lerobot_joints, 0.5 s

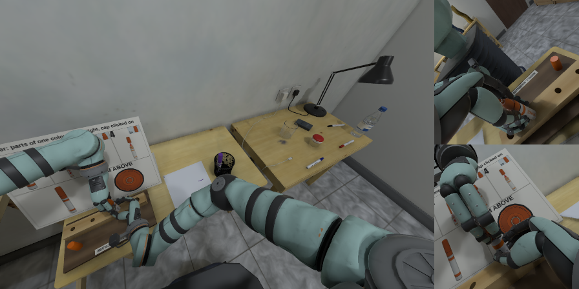R joints 77 -4 -108 72 6 -90 -133, 466 220 68, 45 86 -24, 89 -46 0, 14, tips 13 26 104, 19 52 105, 3 53 105. L joints 78 55 -74 85 151 -120 -81, 464 221 111, 2 5 -100, 98 21 3, 23, tips 13 -21 105, 18 -56 105, 3 -56 105. Torso joints 163. Base. Camera 198 -27 615, 62 -26 -74, -31 -95 7
{"right_j1.pos": 77.2, "right_j2.pos": -3.7, "right_j3.pos": -107.8, "right_j4.pos": 71.8, "right_j5.pos": 5.8, "right_j6.pos": -90.4, "right_j7.pos": -132.5, "right_grip.pos": 17, "right_thumb_x.pos": 13.4, "right_thumb_y.pos": 25.9, "right_thumb_z.pos": 104.5, "right_index_x.pos": 18.5, "right_index_y.pos": 51.6, "right_index_z.pos": 105.0, "right_middle_x.pos": 3.0, "right_middle_y.pos": 52.6, "right_middle_z.pos": 105.2, "left_j1.pos": 78.0, "left_j2.pos": 54.7, "left_j3.pos": -74.0, "left_j4.pos": 85.1, "left_j5.pos": 151.4, "left_j6.pos": -119.5, "left_j7.pos": -80.9, "left_grip.pos": 28, "left_thumb_x.pos": 12.5, "left_thumb_y.pos": -20.6, "left_thumb_z.pos": 104.9, "left_index_x.pos": 18.4, "left_index_y.pos": -56.0, "left_index_z.pos": 105.4, "left_middle_x.pos": 3.0, "left_middle_y.pos": -55.5, "left_middle_z.pos": 105.4, "t1.pos": 163.1, "forward.pos": 0.0, "left.pos": 0.0, "turn_left.pos": 0.0}

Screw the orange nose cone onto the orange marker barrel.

{"right_j1.pos": 77.2, "right_j2.pos": -3.6, "right_j3.pos": -107.8, "right_j4.pos": 71.8, "right_j5.pos": 5.8, "right_j6.pos": -90.3, "right_j7.pos": -132.5, "right_grip.pos": 0, "right_thumb_x.pos": 15.0, "right_thumb_y.pos": 44.0, "right_thumb_z.pos": 98.4, "right_index_x.pos": 17.0, "right_index_y.pos": 41.6, "right_index_z.pos": 100.9, "right_middle_x.pos": 3.5, "right_middle_y.pos": 44.7, "right_middle_z.pos": 102.3, "left_j1.pos": 65.4, "left_j2.pos": 69.5, "left_j3.pos": -64.2, "left_j4.pos": 99.5, "left_j5.pos": 134.5, "left_j6.pos": -75.8, "left_j7.pos": -54.6, "left_grip.pos": 31, "left_thumb_x.pos": 12.6, "left_thumb_y.pos": -20.0, "left_thumb_z.pos": 104.7, "left_index_x.pos": 17.4, "left_index_y.pos": -58.0, "left_index_z.pos": 105.3, "left_middle_x.pos": 3.0, "left_middle_y.pos": -57.9, "left_middle_z.pos": 105.4, "t1.pos": 163.1, "forward.pos": 0.0, "left.pos": 0.0, "turn_left.pos": 0.0}
